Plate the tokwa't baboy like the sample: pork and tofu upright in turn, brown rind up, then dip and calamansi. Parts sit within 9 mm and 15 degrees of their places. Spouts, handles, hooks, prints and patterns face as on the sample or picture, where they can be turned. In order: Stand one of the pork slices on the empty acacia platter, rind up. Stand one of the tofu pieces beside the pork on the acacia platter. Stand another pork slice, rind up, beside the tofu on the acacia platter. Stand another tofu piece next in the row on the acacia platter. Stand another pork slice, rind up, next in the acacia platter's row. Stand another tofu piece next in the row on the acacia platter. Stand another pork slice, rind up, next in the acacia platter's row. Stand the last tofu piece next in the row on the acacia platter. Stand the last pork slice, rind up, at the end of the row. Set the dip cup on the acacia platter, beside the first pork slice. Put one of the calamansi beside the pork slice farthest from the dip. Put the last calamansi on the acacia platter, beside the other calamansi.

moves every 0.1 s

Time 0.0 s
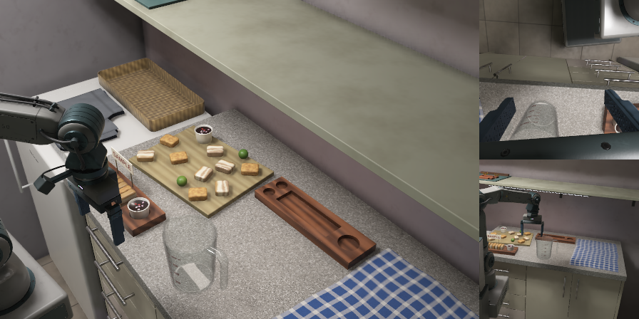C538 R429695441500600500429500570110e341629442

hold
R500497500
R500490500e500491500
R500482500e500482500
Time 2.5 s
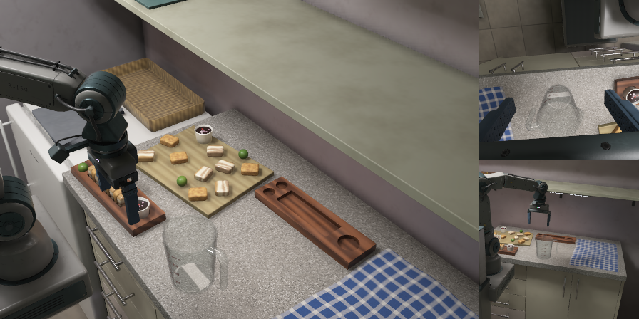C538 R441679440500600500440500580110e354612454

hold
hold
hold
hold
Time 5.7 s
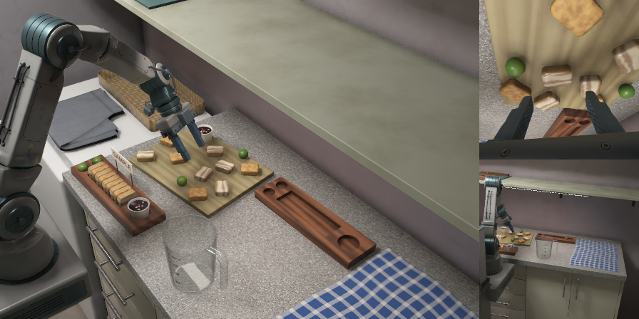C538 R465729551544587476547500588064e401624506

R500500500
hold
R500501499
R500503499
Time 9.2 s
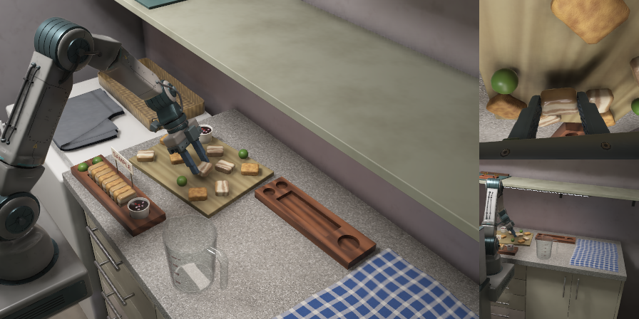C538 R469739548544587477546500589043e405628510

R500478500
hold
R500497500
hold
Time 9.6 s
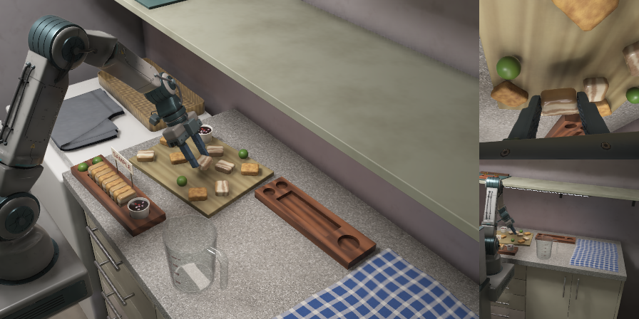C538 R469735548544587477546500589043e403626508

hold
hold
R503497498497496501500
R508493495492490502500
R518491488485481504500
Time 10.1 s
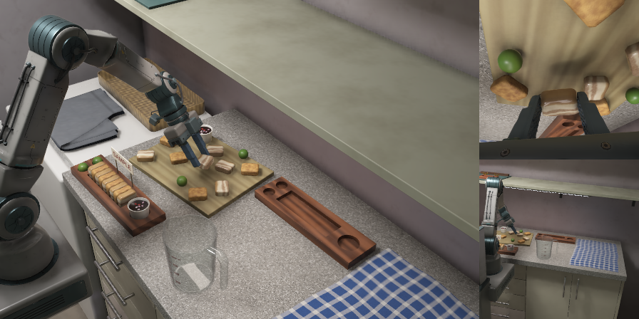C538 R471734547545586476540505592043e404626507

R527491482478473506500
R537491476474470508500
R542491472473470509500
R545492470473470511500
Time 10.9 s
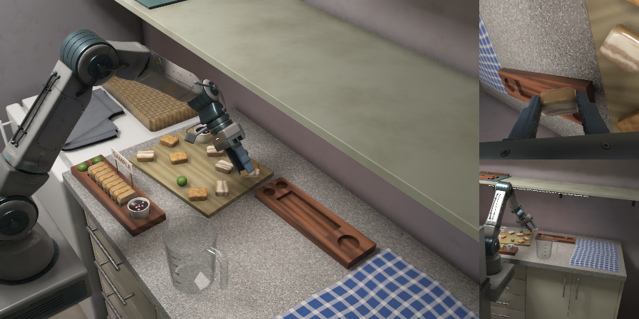C538 R504728526550574456457566561043e420634504

R545498470472473515500
R545500470472474516500
R545500470472475517500e528522493
R545501470471476518500e529525493
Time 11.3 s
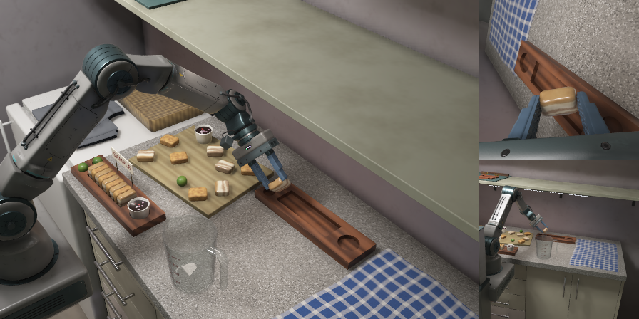C538 R523728514552567447426567511043e431642501

R545503470471477519500
R545505471471478520500
R543507471471478521500
R538511474471479521500
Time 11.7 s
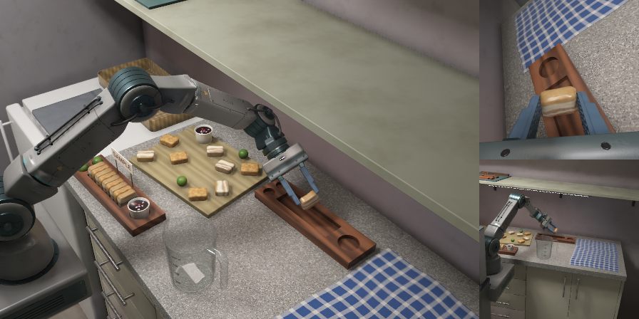C538 R542731501553558439415538463043e443654499

R531512478472481521500
R520512487478485517500
R511510492486491511500
R504505497493495505500
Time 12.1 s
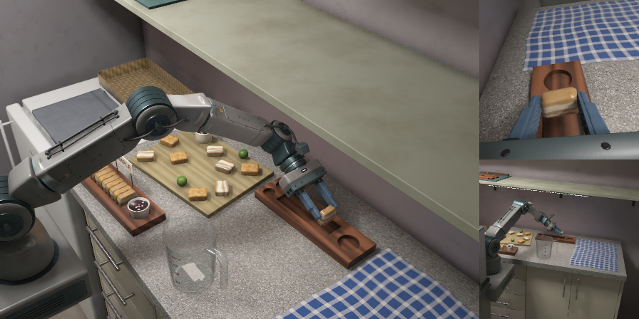C538 R552736494554551433421502438043e449665500

hold
hold
hold
hold
hold
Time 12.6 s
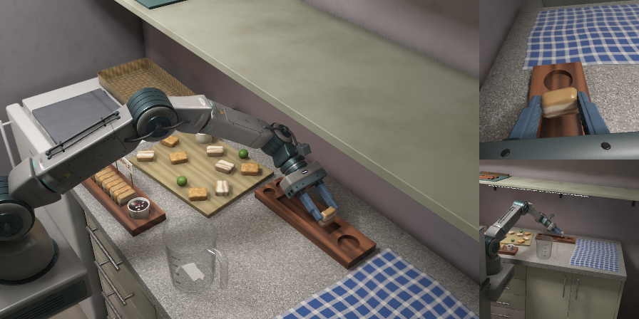C538 R552736494555550433423500437043e449665500

hold
R501504499500502500500
R502508498500504500500
R504511497
R505510497
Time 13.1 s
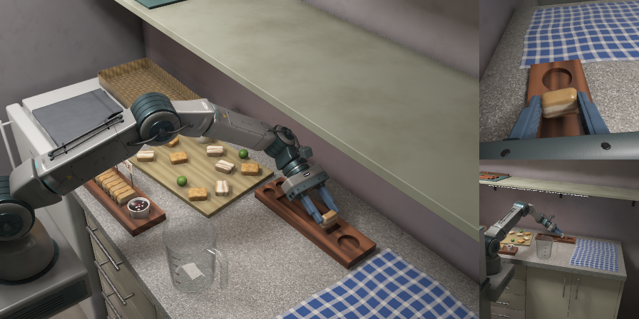C538 R553739494552550431420500439043e451669500

R504510496
R502511497
R502509498
R501506499
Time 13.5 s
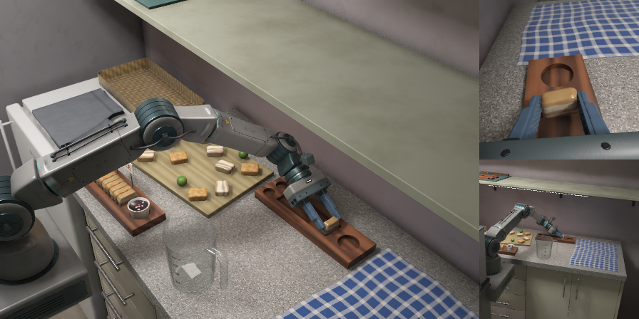C538 R554743493552550431420500440043e452672500

R501503499
hold
hold
hold
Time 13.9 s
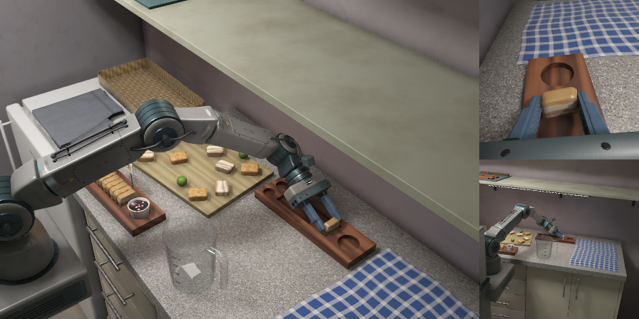C538 R554744492552550431420500440043e452673500

R500500500500500500521
hold
hold
hold
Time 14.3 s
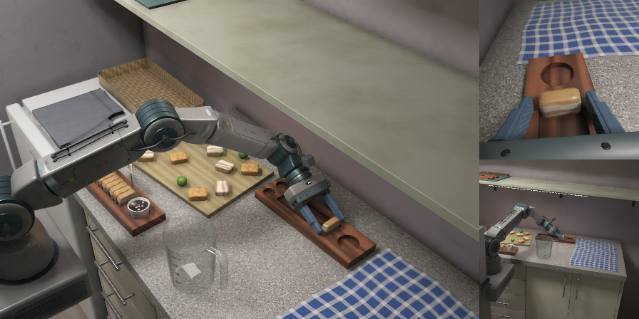C538 R554744492552550431420500440064e452673500

hold
hold
R498496502
R495491506501500500500
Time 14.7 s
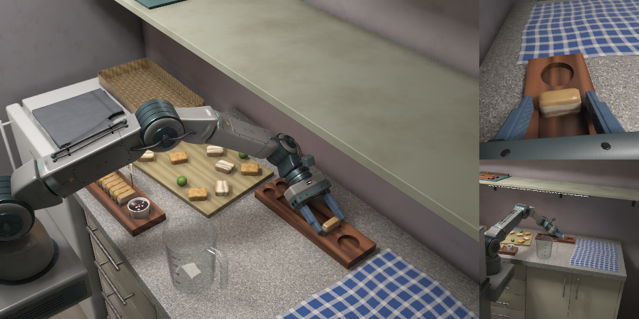C538 R554743493552550431420500440064e452673501

R490485511504500499500
R487481515508500499500
R483481519515501499500e488467488
R480485520521501500500
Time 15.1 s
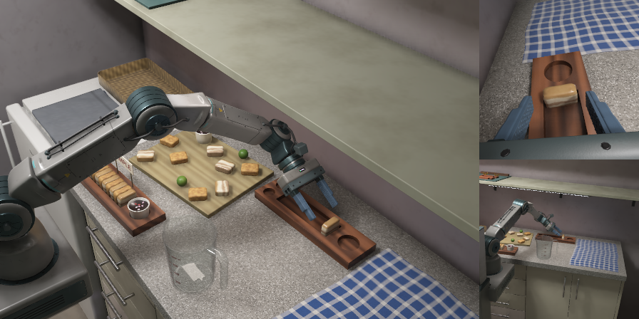C538 R549736499553557437420508440064e448663499

R479489520524501500500
R478491521524502501500
R477493521524502502500
R477494521524503503500
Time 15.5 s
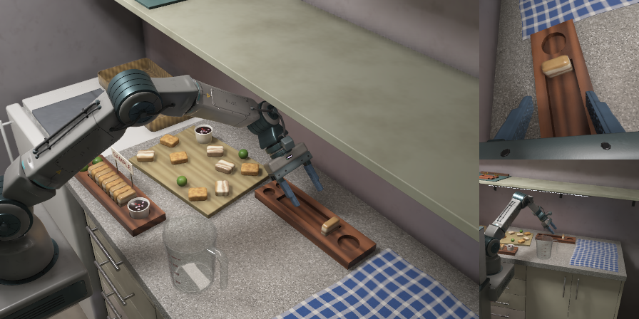C538 R540732508551576459419526448064e442649491

R476495520525503503500
R476497521524504504500
R476498521524504505500
R476498522523504506500
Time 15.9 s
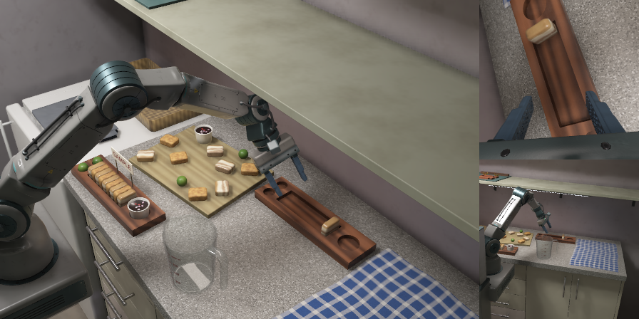C538 R529730516544588484414537464064e437640482

R476499522523504507500
R476500522523505508500
R477502522523505509500
R477503522522505510500
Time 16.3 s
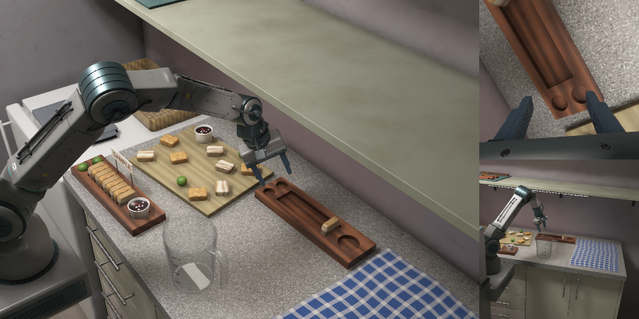C538 R519730525535593511408536483064e434636472

R477504522522505511500e506506471
R477505523521505512500
R478507523521504513500
R479508524521504513500
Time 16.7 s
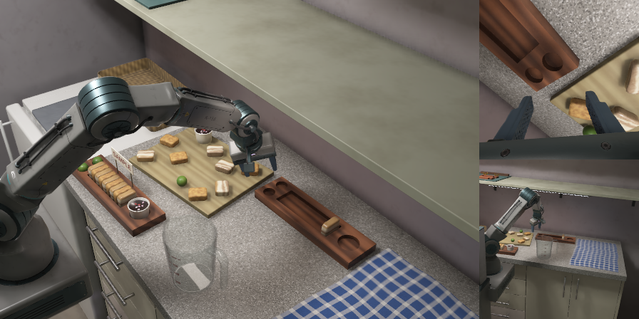C538 R510731535521590537403523499064e437639461

R481511523520504514500
R484513522519504514500
R489513518514503511500
R495510512509501507500
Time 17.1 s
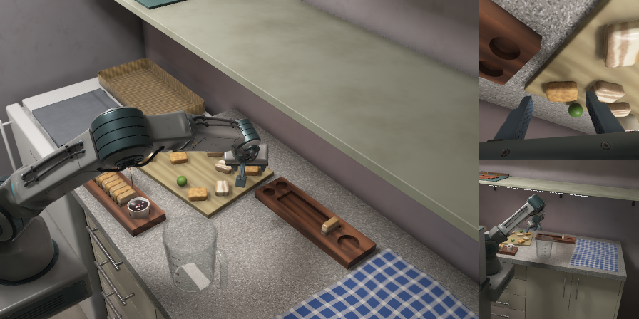C538 R503736544508581558400504508064e444649452

R498505506505500503500
hold
hold
R499500500
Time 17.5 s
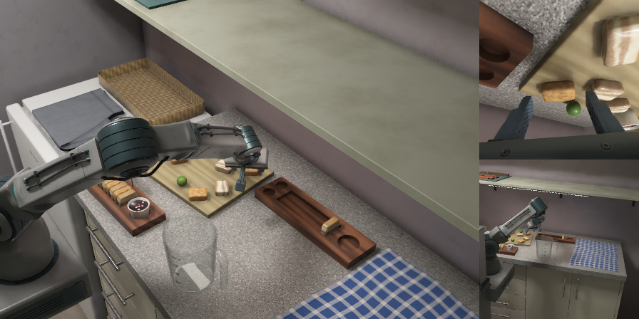C538 R503737545506578562400501509064e446652450

R500501501499500500495
R501505505
R502509511
R502514515
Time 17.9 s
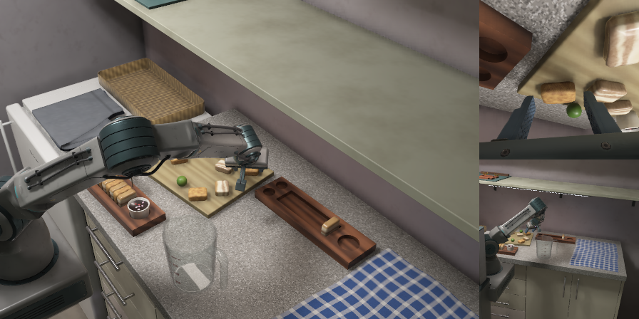C538 R503739547506579561400501508059e447653452

R502516515
R502514513
R501510508
R500505504
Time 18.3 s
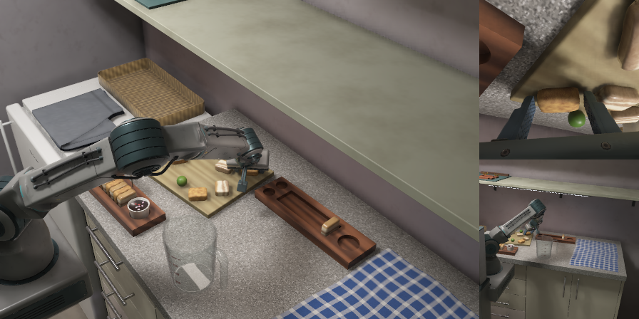C538 R504744553506579561400500508059e450657457

hold
hold
hold
R500500499500500500486
hold
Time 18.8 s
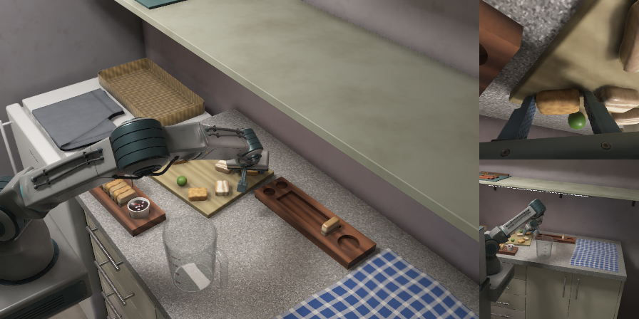C538 R504745553506579561400500509054e450657457

R500500500
R500500500500500500497
hold
R500500500
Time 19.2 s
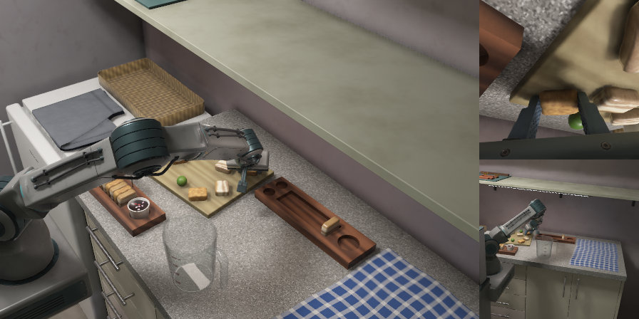C538 R504745553506579561400500509044e450657457

R500495500
R500486500
R500478500
R499474500
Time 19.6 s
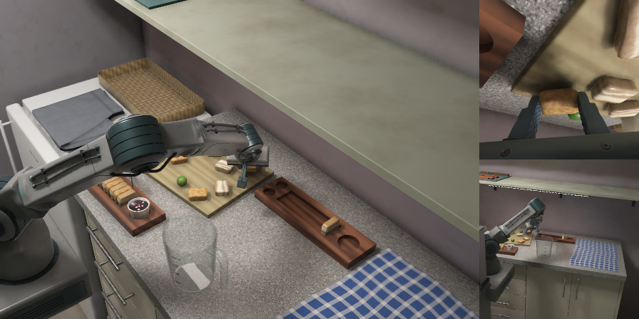C538 R504740553506579561400500509044e448654457

R500478500
R500488500
hold
hold
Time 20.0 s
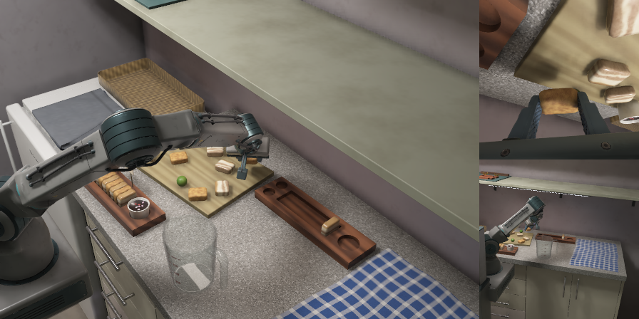C538 R504734553506579561400501509044e446651457

hold
hold
hold
hold
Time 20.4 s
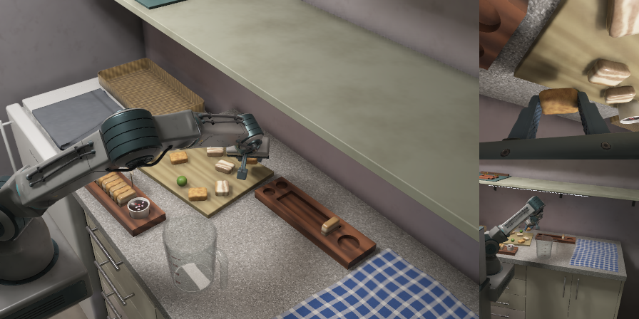C538 R504734553506579561400501509044e446651457

R502497498498500498500
R505493493494499495500
R512489485488497491500
R518489477483495487500
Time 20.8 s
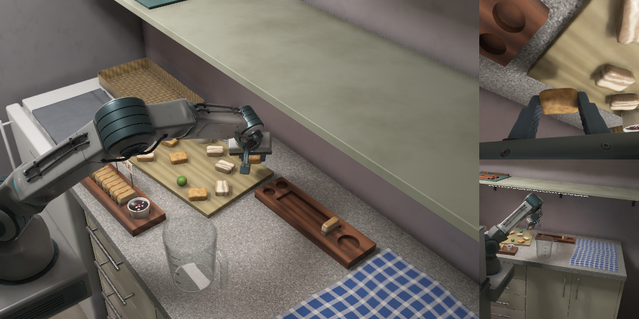C538 R507731548512585552401511505044e444647460

R523491473481494486500
R524494471480494486500
R524496471479494488500
R523496471478494488500
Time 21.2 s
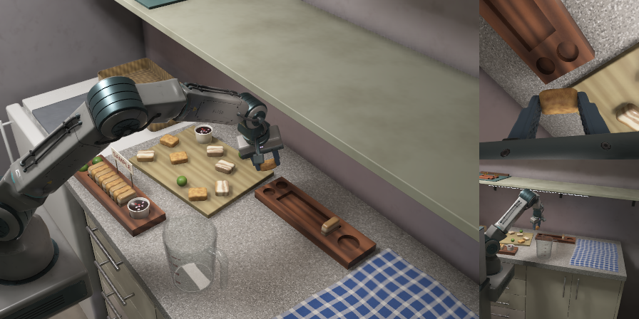C538 R517729537525593528405528490044e439641468

R523497471477494489500
R523499471477494490500
R524500472477493492500
R523501472477493493500
